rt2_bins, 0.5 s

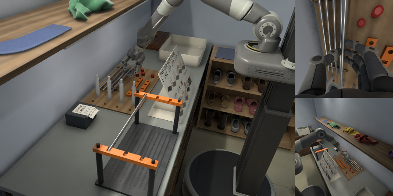R 772 -101 79, 37 -1 -93, -93 2 -37, 6, tips 0 -17 176, 30 12 178, 0 12 178, -30 12 178. Base. Camera 262 1267 820, 22 -81 -54, -95 -30 5

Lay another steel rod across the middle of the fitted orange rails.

0 120 141 150 134 123 128 255 128 128 128 128 128 128 128 128 128 128 128 128 128 128 128
